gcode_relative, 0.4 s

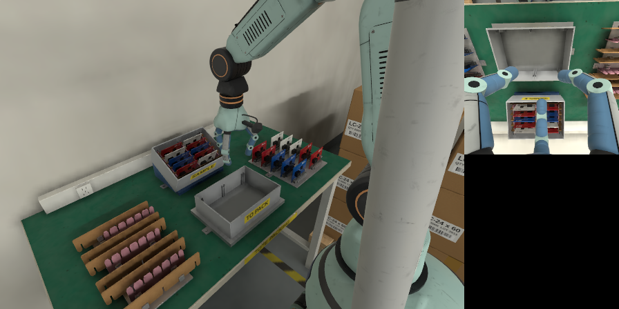R 358 12 236, 0 -1 -100, 53 85 0, 62, tips 0 -47 146, 31 18 147, -31 18 147. Base. Camera -73 442 627, 59 -59 -54, -71 -70 -1

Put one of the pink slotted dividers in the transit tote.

G91 G1 X-4.0 Y53.6 Z-20.4 A0.2 B-0.1 C-10.3 S27.5
M100 (thumb) 0.0 15.9 0.1
M100 (index) -9.4 -5.3 0.1
M100 (middle) 9.5 -5.3 0.1
